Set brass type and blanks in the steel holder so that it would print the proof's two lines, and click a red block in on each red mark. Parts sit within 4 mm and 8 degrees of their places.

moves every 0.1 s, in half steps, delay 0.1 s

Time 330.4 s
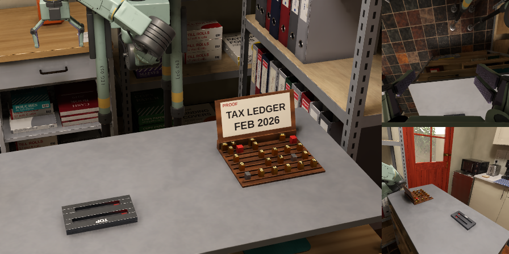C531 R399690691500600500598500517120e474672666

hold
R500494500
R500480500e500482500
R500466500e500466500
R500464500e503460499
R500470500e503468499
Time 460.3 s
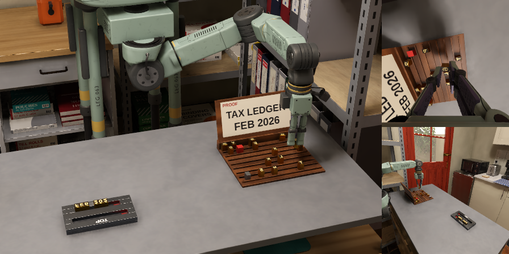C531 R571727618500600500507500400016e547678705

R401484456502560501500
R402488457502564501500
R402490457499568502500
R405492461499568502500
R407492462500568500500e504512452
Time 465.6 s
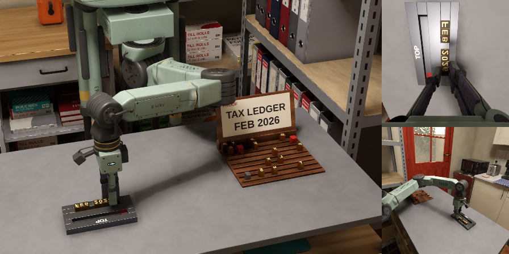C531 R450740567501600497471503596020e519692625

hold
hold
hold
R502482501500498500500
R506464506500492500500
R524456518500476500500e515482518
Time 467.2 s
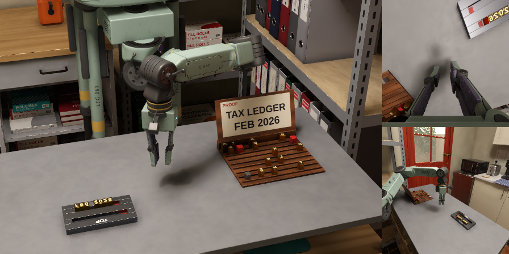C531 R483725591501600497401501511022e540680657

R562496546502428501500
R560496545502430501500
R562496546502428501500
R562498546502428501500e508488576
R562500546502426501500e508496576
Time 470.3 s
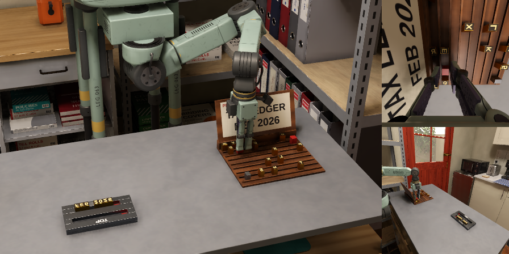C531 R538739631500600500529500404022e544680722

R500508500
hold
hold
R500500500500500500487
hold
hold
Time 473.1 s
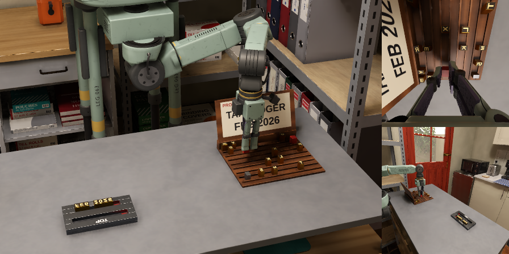C531 R541733621500600500530500405015e548682711

R500510500
R500512500
R500512500
R500510500
R500510500
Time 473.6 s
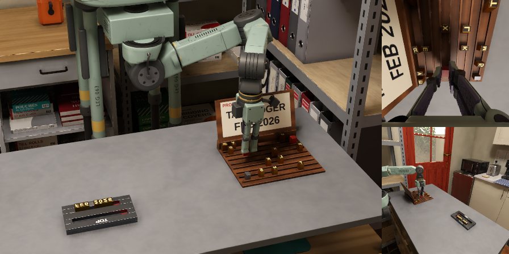C531 R541736621500600500530500405015e548683711

R500512500
R500512500
R500510500
R500510500
R500512500
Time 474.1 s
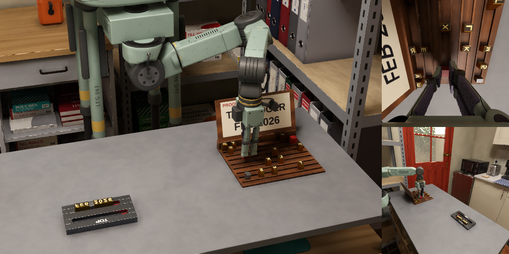C531 R541738621500600500530500405015e548684711

R500510500
R500508500
hold
hold
hold
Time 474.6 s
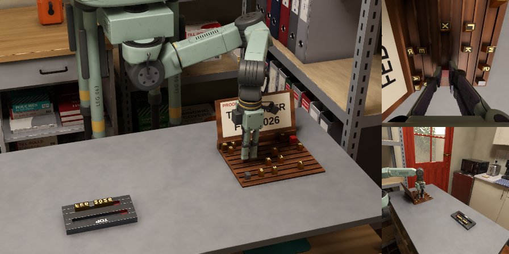C531 R541741621500600500530500405015e549685711

R500500500500500500510
R500500500500500500507
hold
hold
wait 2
R500482500500500500496
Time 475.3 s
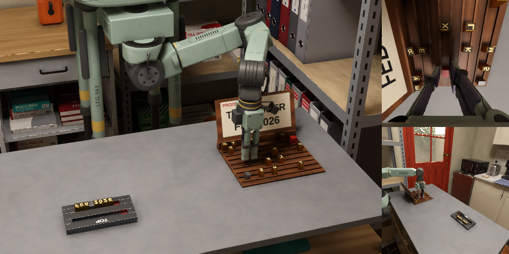C531 R541741621500600500530500405022e549685711

R497468501500504500500
R496470503500518500500
R494480503500534500500
R493488505500544500500
R489490508500550500500
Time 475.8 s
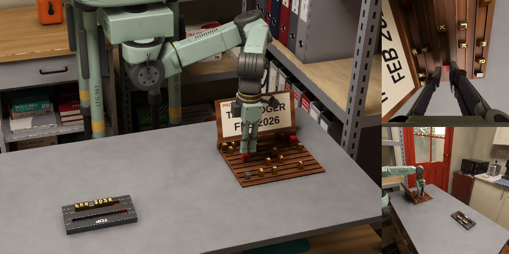C531 R540735622500600500517500402018e548683711

R489492508500554500500
R489492508500552500500e505520498
R487494507500552500500
R487496507502554501500
R489494508500556500500e500504500
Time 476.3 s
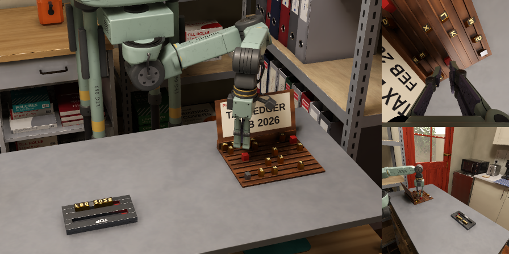C531 R537733623500600500470500404018e549687712

R489496508500554500500e493484508
R489496508500552500500e494486506
R488496509500552500500
R486498508500552500500
R486498508500554500500e499500506
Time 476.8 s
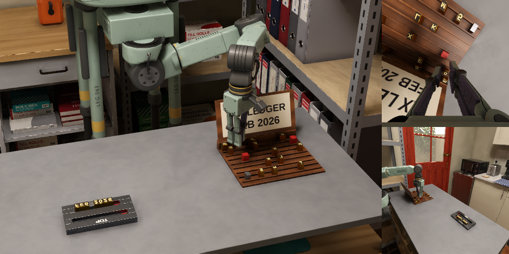C531 R534732625500600500428500431018e549687713

R486500508500550500500e493484508
R489504508500542500500e496492507
R490508506500534500500
R495514502500524500500
R497518501
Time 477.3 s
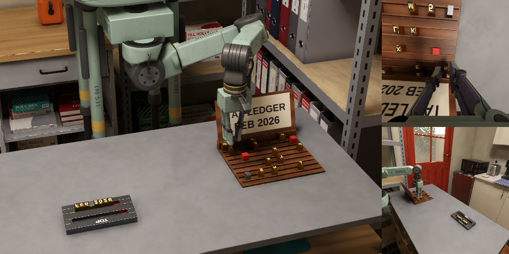C531 R530732627500600500406500466018e549687715

R500518500
R500510500
R500504500
hold
hold
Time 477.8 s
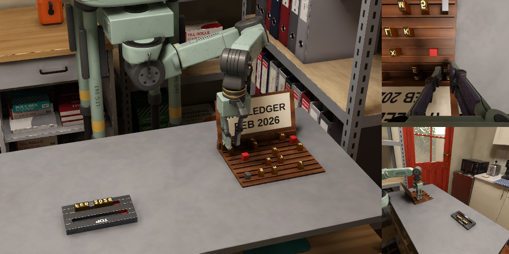C531 R530736628500600500404500471018e549689715

hold
R500502500
R500506500500498500500
R498510499
R500510500500498500500
R500510500
R500510500
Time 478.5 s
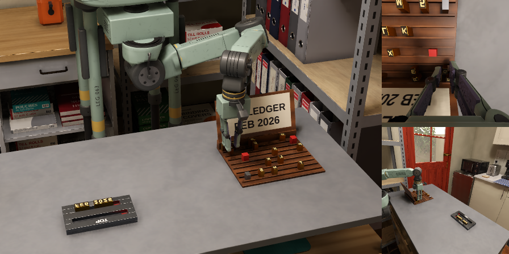C531 R530737627500600500405500469018e549690715

R500510500
R500510500
R500510500
R500508500
hold
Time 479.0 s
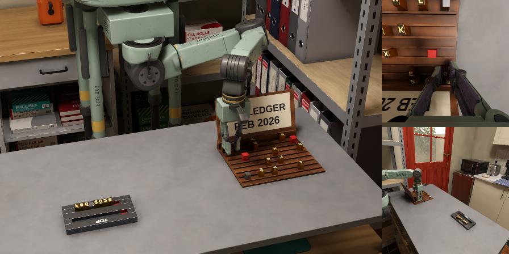C531 R530740627500600500405500469018e550691715

hold
R500500500500500500491
hold
hold
hold
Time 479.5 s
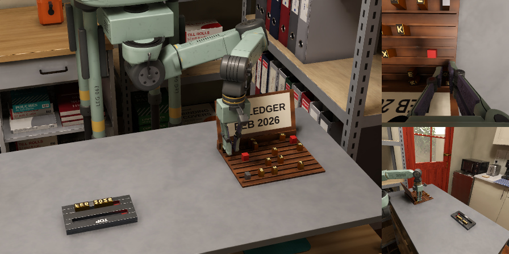C531 R530740627500600500405500469012e550691715

hold
hold
R500500500500500500497
hold
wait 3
R500482500
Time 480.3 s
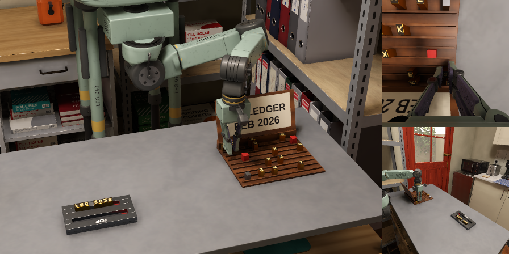C531 R530740627500600500405500469011e550691715

R498464499
R494450494500508500500
R484446487500518500500
R465454469502536501500
R447466452502552501500
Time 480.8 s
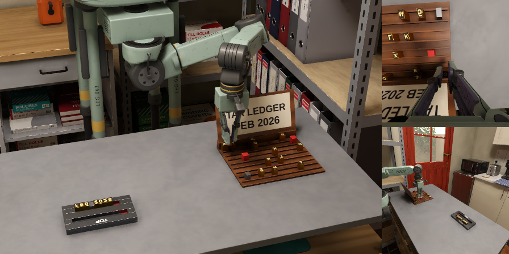C531 R528730625500600500402500478011e549687713

R437476444500562500500
R434482443500566500500
R435486443500568500500e497488418
R435490443500570500500e489474425
R440492448499568502500e488484427
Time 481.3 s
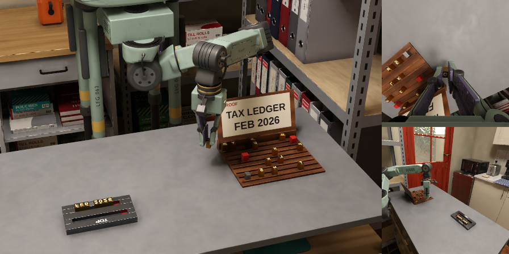C531 R511724610500600501407500537011e550684691

R443492450499568502500
R445496451499568502500
R443498450498570499500
R442498452498570499500
R444498453500570500500e474496431
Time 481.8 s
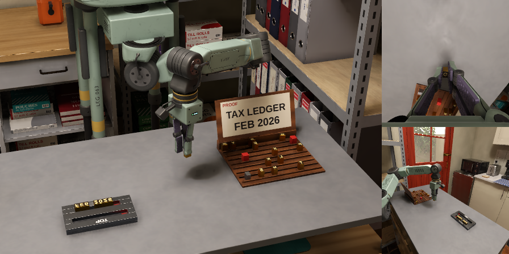C531 R495723597500600500448500585011e547683670

R444498453499568502500e469484440
R444498453499568502500e468490439
R445500451500570500500
R445502451500570500500
R443502450499570502500
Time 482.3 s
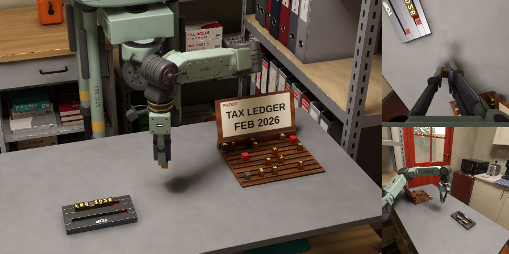C531 R480722584500600501509499600011e539682652

R443504450497568501500
R440506451497568501500e454488447
R438508447500570500500e449484449
R437508444500568500500
R435512443499568502500
